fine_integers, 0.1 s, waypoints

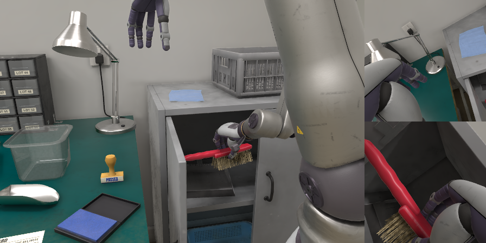R 582 -53 736, 36 -24 -90, 93 14 34, 30, tips 17 27 136, 25 74 138, 5 73 138, -13 70 133. L 517 241 1121, 0 0 -100, -100 0 0, 106, tips 17 12 136, 28 -115 137, 5 -116 138, -18 -116 134. Camera -154 553 1157, 82 -48 -31, -51 -86 -1
58224,-5294,73566,18142,19968,915,2981,1745,2722,13646,2456,7443,13756,550,7264,13770,-1349,7005,13342,51689,24070,112093,-22195,22233,-7,10560,1654,1209,13575,2840,-11490,13726,550,-11558,13784,-1764,-11602,13379

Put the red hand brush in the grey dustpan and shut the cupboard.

58227,-5294,73566,18140,19954,941,1500,1746,5722,12646,2364,5734,13263,550,6263,13394,-1349,6605,13242,51695,24070,112087,-22198,22236,-4,10560,1654,1209,13575,2840,-11490,13726,550,-11558,13784,-1764,-11602,13378
